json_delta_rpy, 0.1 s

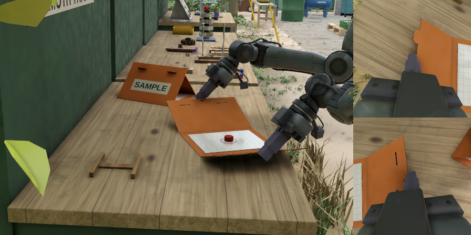R 566 -410 66, 66 15 -73, 23 -97 1, 0. L 449 83 53, 66 16 -73, 24 -97 0, 0. Base. Camera 724 1222 489, -5 -96 -29, -100 4 2

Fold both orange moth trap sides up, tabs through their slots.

{"right": {"position": {"x": -0.4, "y": 2.2, "z": 6.6}}, "left": {"position": {"x": 0.5, "y": -2.9, "z": 7.1}}}
